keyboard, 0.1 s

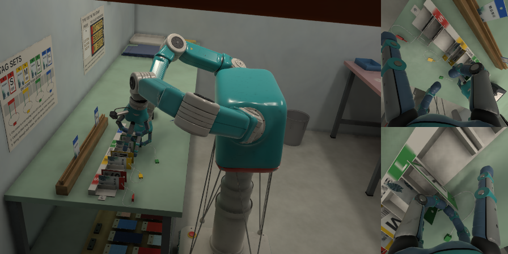R -155 760 1266, -17 98 5, 98 17 -4, 0, tips 0 -6 111, 84 0 118, 0 6 111, -75 0 121. L -156 602 1071, -19 96 18, -98 -21 6, 24, tips 0 19 111, 96 0 109, 0 -19 111, -96 0 108. Base. Camera 788, 4 46 89, 100 -8 0

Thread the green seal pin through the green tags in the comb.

-
